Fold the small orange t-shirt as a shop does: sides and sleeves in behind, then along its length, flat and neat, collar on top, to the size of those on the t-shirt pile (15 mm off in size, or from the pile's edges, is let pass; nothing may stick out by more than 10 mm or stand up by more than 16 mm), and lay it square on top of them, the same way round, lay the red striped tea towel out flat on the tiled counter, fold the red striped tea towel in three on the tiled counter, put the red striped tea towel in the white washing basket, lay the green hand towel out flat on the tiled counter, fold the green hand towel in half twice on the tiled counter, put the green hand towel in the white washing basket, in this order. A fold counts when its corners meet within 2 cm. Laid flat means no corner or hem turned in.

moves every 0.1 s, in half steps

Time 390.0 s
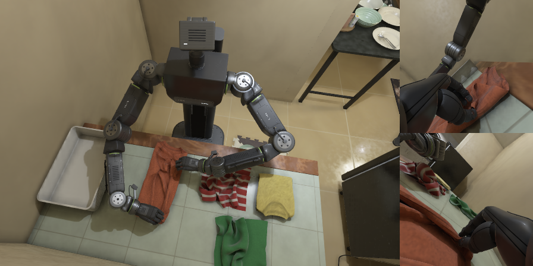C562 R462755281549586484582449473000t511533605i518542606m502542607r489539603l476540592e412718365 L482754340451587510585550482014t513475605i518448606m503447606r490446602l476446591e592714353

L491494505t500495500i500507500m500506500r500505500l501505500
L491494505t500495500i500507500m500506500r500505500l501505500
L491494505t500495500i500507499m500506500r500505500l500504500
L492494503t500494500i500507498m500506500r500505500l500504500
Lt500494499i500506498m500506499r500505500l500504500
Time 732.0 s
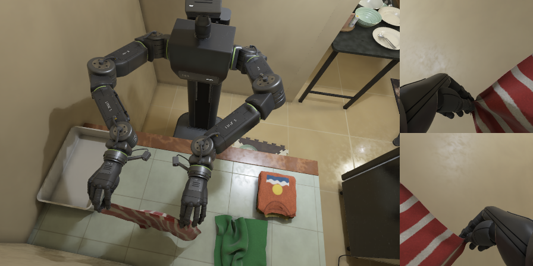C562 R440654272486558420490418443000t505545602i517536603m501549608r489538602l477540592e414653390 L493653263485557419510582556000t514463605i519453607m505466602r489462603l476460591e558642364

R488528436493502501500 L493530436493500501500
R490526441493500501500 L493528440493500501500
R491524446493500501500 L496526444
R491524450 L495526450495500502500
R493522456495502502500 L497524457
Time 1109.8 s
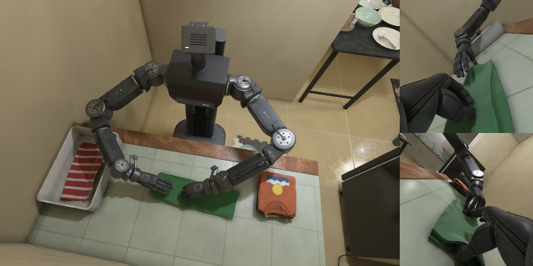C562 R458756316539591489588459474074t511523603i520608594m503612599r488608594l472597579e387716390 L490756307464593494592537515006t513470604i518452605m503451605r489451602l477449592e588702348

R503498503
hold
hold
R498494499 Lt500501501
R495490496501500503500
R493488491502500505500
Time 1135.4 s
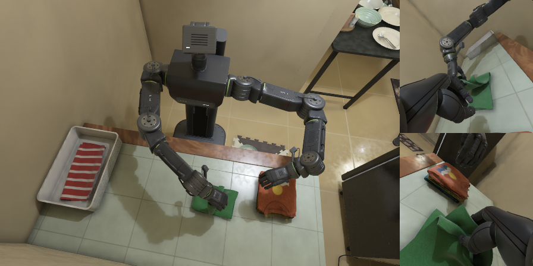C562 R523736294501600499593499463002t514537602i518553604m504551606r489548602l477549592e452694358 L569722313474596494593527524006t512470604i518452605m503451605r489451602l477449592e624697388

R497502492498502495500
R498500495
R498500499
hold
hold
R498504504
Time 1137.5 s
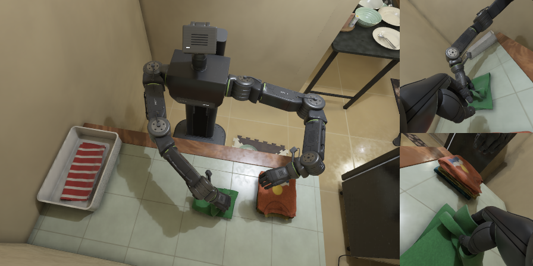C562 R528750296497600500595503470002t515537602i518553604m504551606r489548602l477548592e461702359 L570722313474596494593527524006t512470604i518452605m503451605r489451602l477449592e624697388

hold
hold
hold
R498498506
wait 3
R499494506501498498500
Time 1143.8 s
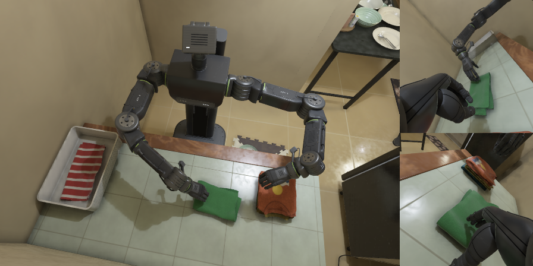C562 R499749307486599503597515480081t513489603i518589604m503590605r490590602l476588586e430696360 L570722313474596494593527524006t512470604i518452605m503451605r489451602l477449592e624697388

R491534505501500507500
R496526505
hold
hold
hold
R492500503m501499500
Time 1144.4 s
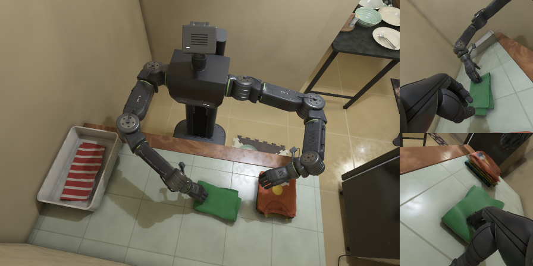C562 R498753307484599504597517480081t513489603i518590604m503590605r490590602l476588586e430698360 L570722313474596494593527524006t512470604i518452605m503451605r489451602l477449592e624697388

R486500503
R481500505i500499500
R477500508
R473500508m500499501
R473500508m500499501
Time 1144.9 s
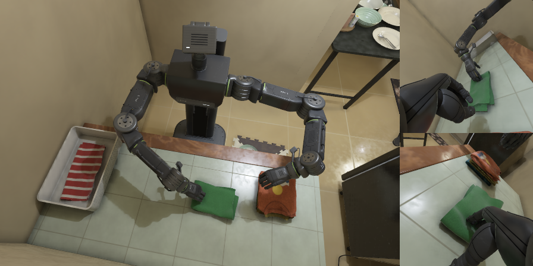C562 R495754308484599504597517480081t513489603i518587605m504590605r490590602l476588586e427698361 L570722313474596494593527524006t512470604i518452605m503451605r489451602l477449592e624697388

R471500507
R471500507i500503499
R468500508i500504499e482492506
R466500507e482492506
R466500507i500502499e479494508
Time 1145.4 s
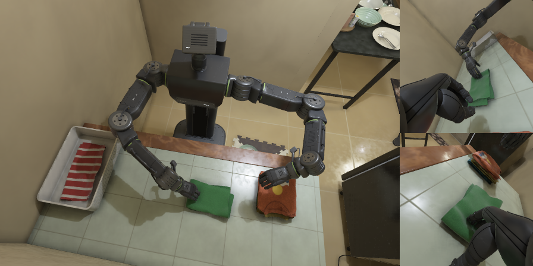C562 R489754309484599504597517481081t513489603i518589604m504590605r490590602l476588586e422697363 L570722313474596494593527524006t512470604i518452605m503451605r489451602l477449592e624698388

R466500507e480504507
R467500510m500498500e480504507
R466500509e479500508
R466500507e482500507
R466500507m500497500
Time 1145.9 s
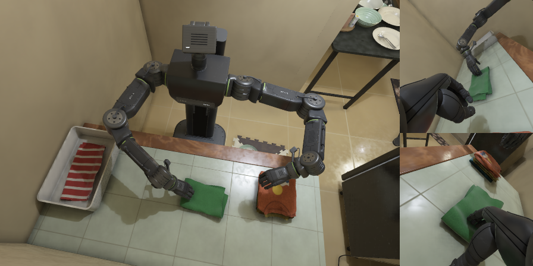C562 R483753310484599504597517481081t513489603i518590603m504591605r490590602l476588586e416697365 L570722313474596494593527524006t512470604i518452605m503451605r489451602l477449592e624697388

R468500508i500499500
R468500508
R470500509
R471500507m500498501
R473500506
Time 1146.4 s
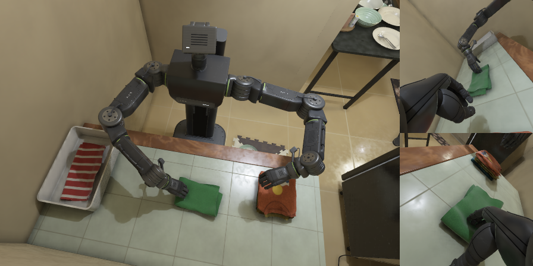C562 R476753311484599504597517480081t513489603i518590603m504589605r490590602l476588586e411697367 L570722313474596494593527524006t512470604i518452605m503451605r489451602l477449592e624697388

R473500506
R475500507i501498501
R478500506i500496501
Ri500495502
Ri500495501
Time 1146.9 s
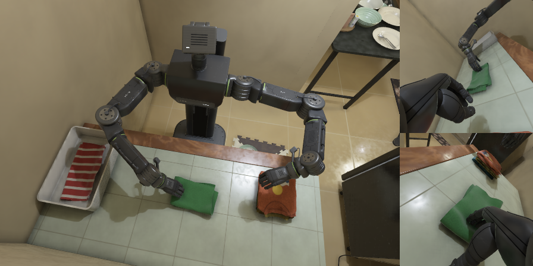C562 R471753312484599504597517480081t513489603i518587604m504589605r490590602l476588586e408698369 L570722313474596494593527524006t512470604i518452605m503451605r489451602l477449592e624697388

R497500503i500495501m499500500
Ri500495501
Ri500495501
hold
Ri500495501
Rm500501500
Ri500496501
Ri500496501
Rm500502500
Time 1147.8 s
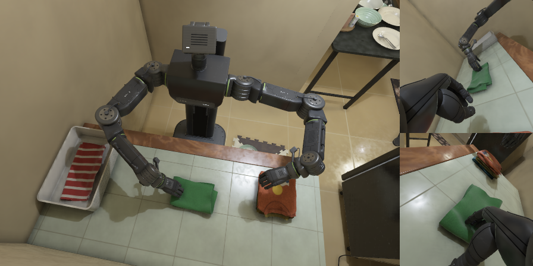C562 R471753312484599504597517480081t513489603i518580606m503589605r490590602l476588586e408698369 L570722313474596494593527524006t512470604i518452605m503451605r489451602l477449592e624697388

hold
hold
hold
Rm500502500
Ri499498500
Rm500503500
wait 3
Rm500503499
Ri501498501
hold
hold
Ri500499500
hold
Ri501500500
Ri501501500
Rm500503499
hold
Ri500501499
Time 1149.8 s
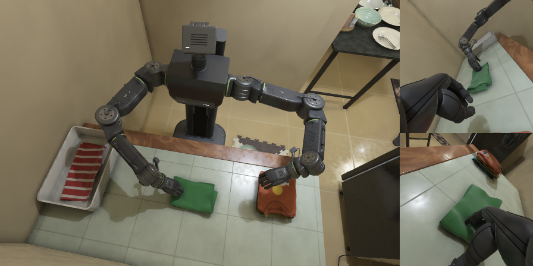C562 R471753312484599504597517480081t513489603i518581606m503590605r490590602l476588586e408698369 L570722313474596494593527524006t512470604i518452605m503451605r489451602l477449592e624697388

hold
Rm500502500
Ri500501500
Ri500500501
Ri500499501m500501500
hold
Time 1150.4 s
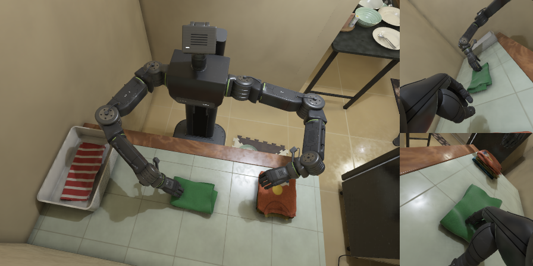C562 R471753312484599504597517480081t513489603i518582606m503591605r490590602l476588586e408698369 L570722313474596494593527524006t512470604i518452605m503451605r489451602l477449592e624697388

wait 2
Ri500500499
Ri500501499
Rm500501500
Rm499500500
hold
Ri500499500
Rm500500501
Ri500498501
Ri500497501
Rm500500499
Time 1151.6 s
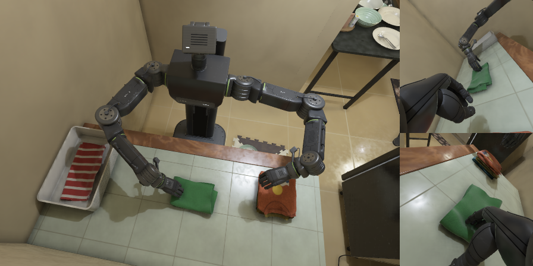C562 R471753312484599504597517481081t513489603i517580606m503590605r490590602l476588586e408698369 L570722313474596494593527524006t512470604i518452605m503451605r489451602l477449592e624697388

hold
hold
Ri500497501
hold
hold
Ri500498500
Ri500499500m500500501
hold
Ri500499500
Ri500499500
Ri499500500
Ri499500500
Ri500499500
Ri501500500
hold
Rm500500499
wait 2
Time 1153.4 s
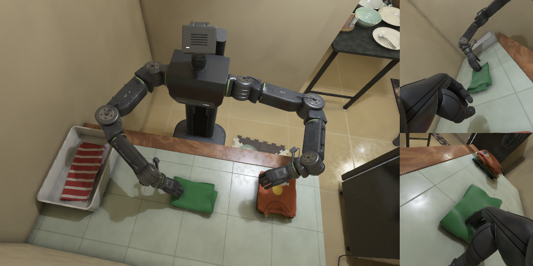C562 R471753312484599504597517480081t513489603i517581606m503590605r490590602l476588586e408698369 L570722313474596494593527524006t512470604i518452605m503451605r489451602l477449592e624697388

hold
hold
hold
Rm500500501
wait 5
L487502499500504496500t500506500i500494500m500495500r500494500l500495500
L477508497499508493500t500511500i500489500m500489500r500489500l501492500
L467512495499510491500t500516500i500484500m500486500r500484500l500488500
L463516495499510491500t500517500i500483500m500484500r500483500l499483500
L461518494499512491500t500518500i500482500m500482500r500486500l500484499
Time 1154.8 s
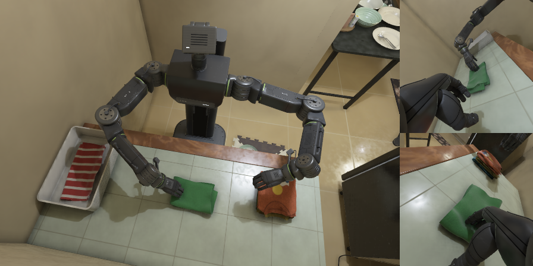C562 R471753312484599504597517480081t513489603i517581606m503590605r490590602l476588586e408698369 L566723312477597495595523520032t512483604i518438605m503439605r489437602l477438592e622696385

L459520493499512491500t500518500i500483500m500482500r500483500l501485497
Ri500499500 L457524493500514489500t501517500i500484500m500483500r500483500l501487495e478484460
L456526492500514489500
L454526491500516489500l500494497
L456528492501516487500l499497499
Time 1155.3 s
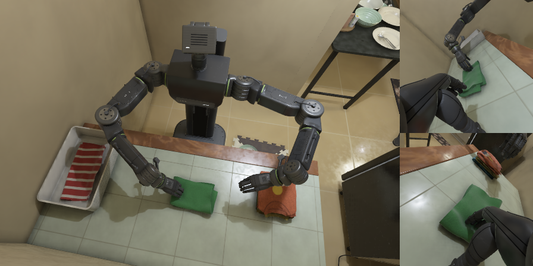C562 R471753312484599504597517480081t513489603i517581606m503590605r490590602l476588586e408698369 L557729310485599498598515509080t513507604i518414605m503414606r489413603l477416587e618694377

L456530490501516487500
L456532490499516487500
L456534492499516487500
Rm500501499 L456534492499516487500
Ri500498500 L458534491501516487500
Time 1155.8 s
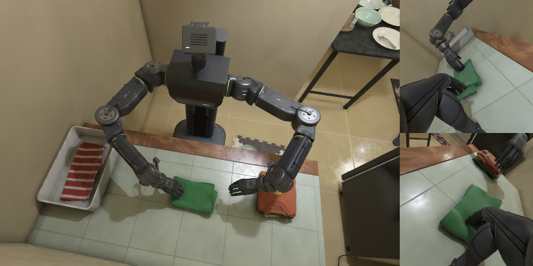C562 R471753312484599504597517480081t513489603i517581606m503590605r490590602l476588586e408698369 L549736307493600499600507498080t513508604i518414605m503414606r489413603l476414587e611693368

L460534492498516488500
Ri500498501 L462534492498516488500
L464534493498514490500
Ri500497501m499500501 L466534494498512490500
L468534493498510490500
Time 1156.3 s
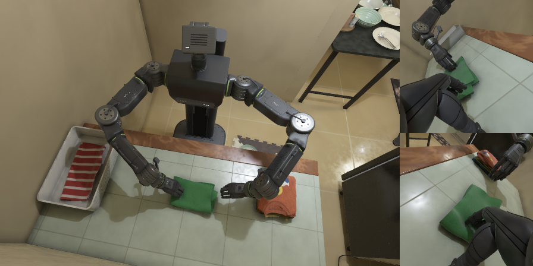C562 R471753312484599504597517480081t513489603i517580606m503590605r490590602l476588586e408698369 L541743305502600500599498487080t513508604i518414605m503413606r489413603l476414587e604693360

Ri500498500 L473534493499510491500
Ri501499500 L475534493499510493500e468502473
Ri501500500m500501500 L478530495499508493500
L480526496498508495500
L486516498
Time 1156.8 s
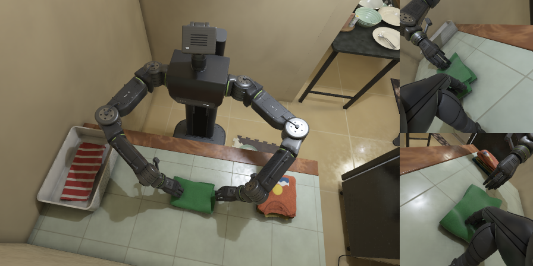C562 R471753312484599504597517481081t513489603i518580606m503590605r490590602l476588586e408698369 L536751303508600499598492480080t513508604i518414605m503413606r489413603l476414587e598694355

L493508501499502497500
Ri500500499
Ri500501500
hold
Ri500499500
